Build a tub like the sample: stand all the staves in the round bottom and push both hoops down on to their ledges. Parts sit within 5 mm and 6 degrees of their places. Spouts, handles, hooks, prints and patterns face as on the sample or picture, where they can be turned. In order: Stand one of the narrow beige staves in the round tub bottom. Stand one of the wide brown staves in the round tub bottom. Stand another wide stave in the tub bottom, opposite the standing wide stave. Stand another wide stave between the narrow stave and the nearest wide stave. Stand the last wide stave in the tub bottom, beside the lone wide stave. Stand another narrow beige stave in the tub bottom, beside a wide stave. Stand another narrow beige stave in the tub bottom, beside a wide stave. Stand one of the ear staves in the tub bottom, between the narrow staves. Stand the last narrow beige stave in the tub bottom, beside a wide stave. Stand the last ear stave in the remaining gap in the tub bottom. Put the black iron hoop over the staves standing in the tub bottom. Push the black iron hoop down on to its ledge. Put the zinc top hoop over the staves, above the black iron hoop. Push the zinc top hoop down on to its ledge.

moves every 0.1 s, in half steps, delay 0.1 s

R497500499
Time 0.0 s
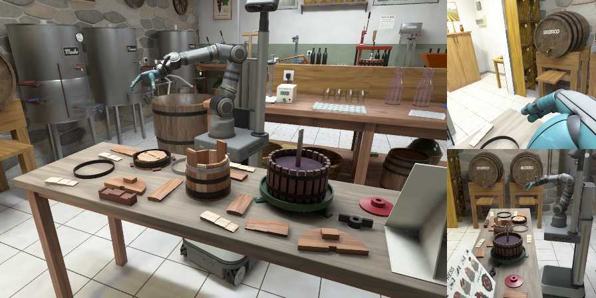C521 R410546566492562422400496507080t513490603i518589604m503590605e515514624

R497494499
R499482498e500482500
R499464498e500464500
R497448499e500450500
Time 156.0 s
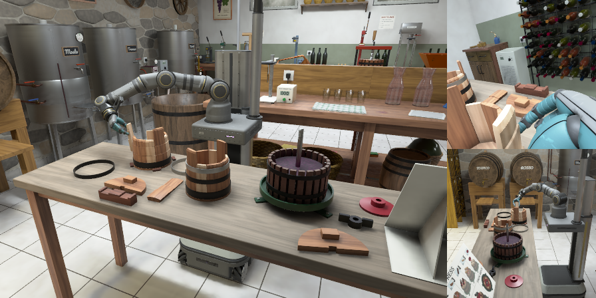C521 R394591548582557489486500401018t513518604i514559605m506537553e429541598

R519508485504502500500
R515512490
R509516495502502499500
R504516498
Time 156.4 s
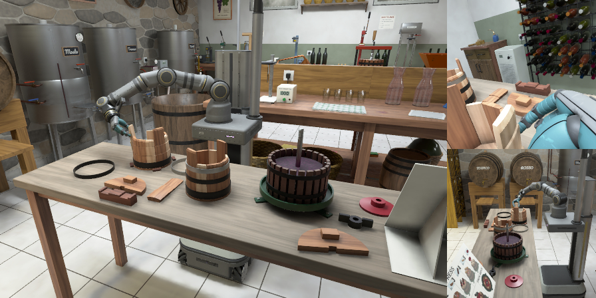C521 R397593546582557489485502401018t513518604i514559605m506537553e430538597

R502516499
R500518500
R502520499501500502500
R504522498500500504500
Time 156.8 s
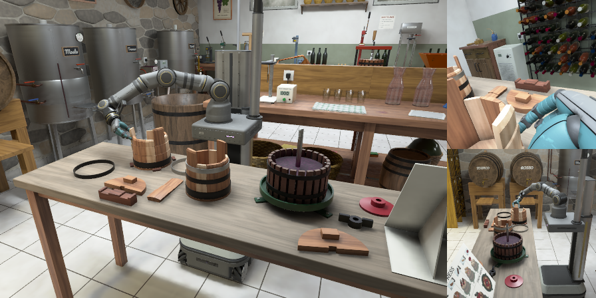C521 R397596545582557488484502401018t513518604i514559605m506537553e430539597

R505522497501500506500
R506520499500500509500
R506514499500500509500
R506510499501500506500
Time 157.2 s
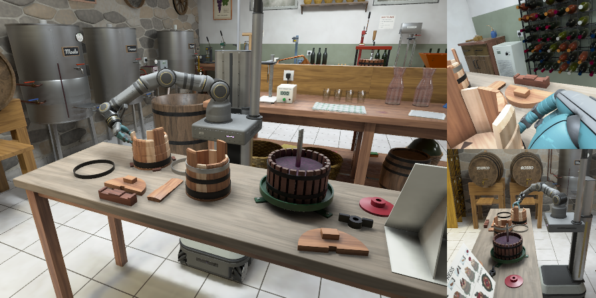C521 R398600545580559489484502401018t514518604i514559605m506537553e430539596

R504506498502500504500
hold
hold
hold
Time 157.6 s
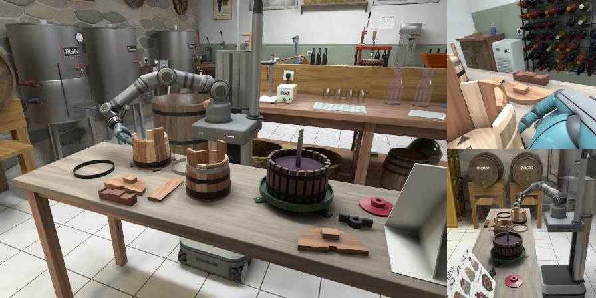C521 R399602545578562489484502401018t513517604i513560605m506537553e430537596

Rt501508498i500491498
R500500500t501500500i500499500
Rt500499500i500501500
Rt500499500i501502500
Rt500499500i500502500
Rt500498500i500503500
Rt500492500i500509500m500499503
Rt500487500i500514500m500500505
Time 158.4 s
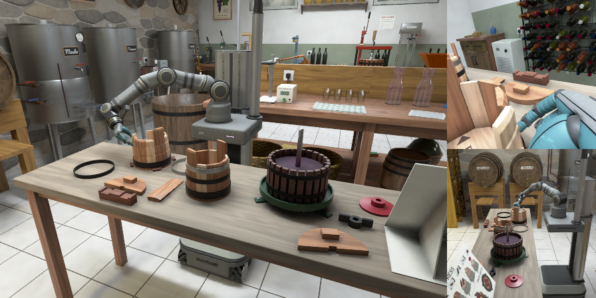C521 R399602545578562489484502401022t513515604i514563606m506537553e430538596

Rt499487500i499514500
Rm500500505
Rm499500505
hold
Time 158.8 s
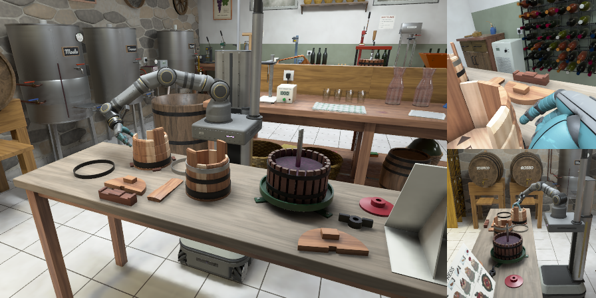C521 R399602545578562489484502401042t513502604i513578606m506537558e430538596

R499498498
R497498499m500500501
R483492502
R457482505499498503500
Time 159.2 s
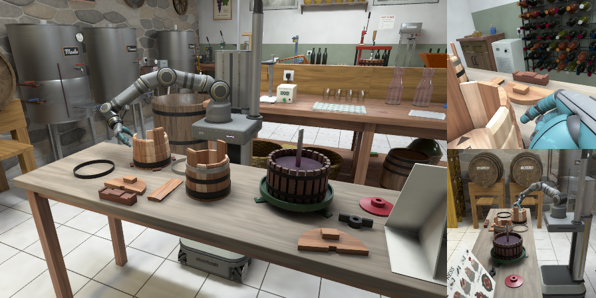C521 R398602545578562489484502401044t512500604i513578606m505537562e430538596

R448474501497494511500
R460474490492486523500
R481478474489482531500
R498482462489478533500
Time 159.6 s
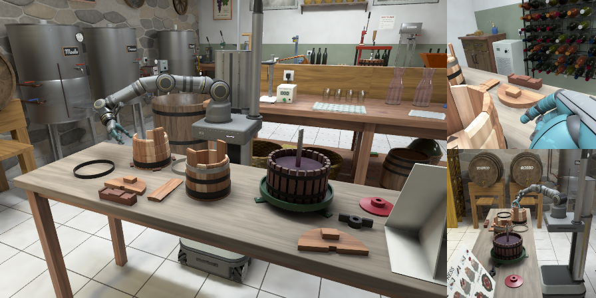C521 R390598545574567491488499401044t512500604i513578606m505537562e429545596

R509484454487478534500
R519486451487476534500
R524488451487476534500
R526490452489476533500
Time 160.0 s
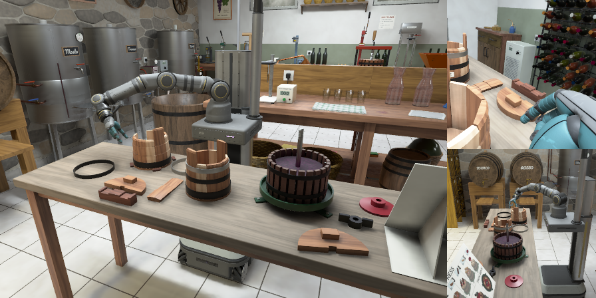C521 R390596539561579494502491400044t512500604i513578606m505537562e431541592

R528492451489476533500
R532492449488474532500
R534494450486474533500
R535494451485474531500
